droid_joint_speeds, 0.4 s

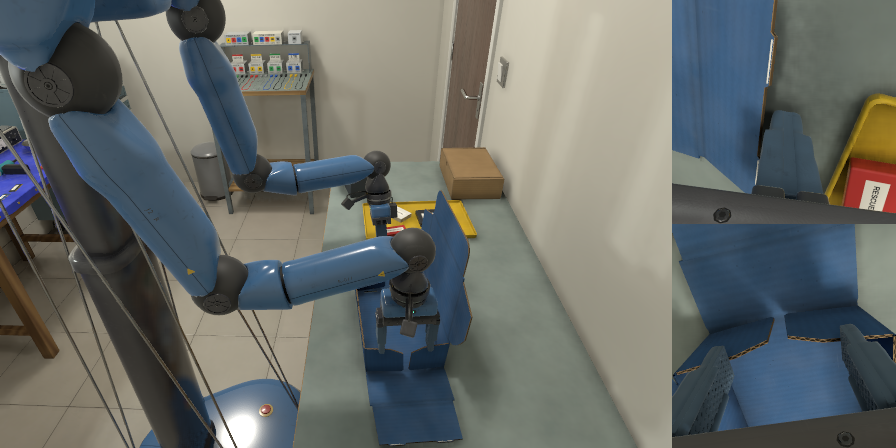R joints -11 13 90 0 -102 -85, 502 -130 84, 0 0 -100, -99 -12 0, 83. L joints 17 4 89 15 -92 -11, 460 273 24, 9 -25 -96, -9 96 -26, 0. Torso joints 817. Base. Camera 440 -715 745, -9 83 -55, 100 8 -3

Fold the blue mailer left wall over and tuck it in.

[0.00, 0.00, 0.00, 0.00, 0.00, 0.00, 0.10, 0.18, 0.01, -0.02, 0.58, -0.11, -0.18, 1.00, 0.000, 0.000, 0.000, 0.002]
